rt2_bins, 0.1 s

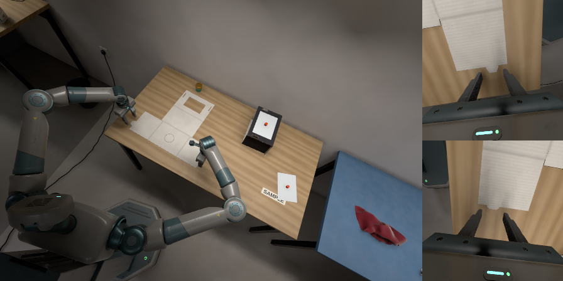R 572 -393 44, 0 0 -100, 98 -22 0, 62. L 692 147 42, 0 1 -100, -98 22 0, 62. Base. Camera 146 -432 1214, 44 3 -90, 29 -95 11

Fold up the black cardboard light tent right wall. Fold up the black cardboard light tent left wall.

0 128 130 117 128 128 128 132 128 128 118 128 128 128 132 128 128 128
